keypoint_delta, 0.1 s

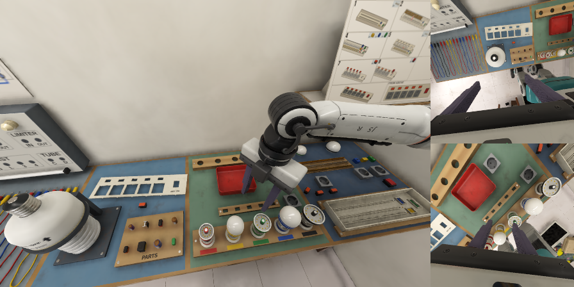R 112 391 198, -5 100 -5, 68 0 -73, 58. L -368 101 79, 0 100 0, 99 0 10, 128. Base. Head -6 43. Camera 550, 0 68 73, 100 0 0

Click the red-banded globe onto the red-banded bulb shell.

R550506541513498518458498486 L500500500500500500500499500 B500500500
